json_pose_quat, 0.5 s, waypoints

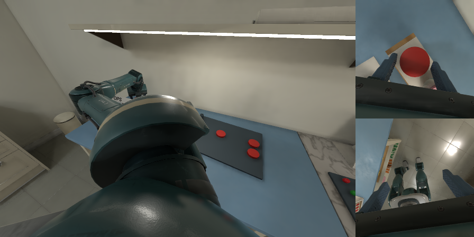R 327 -131 404, 0 0 -100, 0 -100 0, 110. L -28 847 168, -9 48 -87, 99 13 -3, 70. Base. Head 75 39. Camera 51 83 570, 20 76 -62, 97 -25 0
{"right": {"position": [0.327, -0.131, 0.404], "rotation": [0.001, -1.000, 0.000, 0.000], "gripper": 0.110}, "left": {"position": [-0.028, 0.847, 0.168], "rotation": [0.200, -0.640, -0.726, -0.155], "gripper": 0.070}, "base": [0.000, 0.000, 0.000], "head": [1.316, 0.674]}

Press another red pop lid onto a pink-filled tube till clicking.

{"right": {"position": [0.327, -0.131, 0.403]}, "left": {"position": [-0.013, 0.836, 0.200], "rotation": [0.198, -0.642, -0.724, -0.155]}, "head": [1.314, 0.674]}
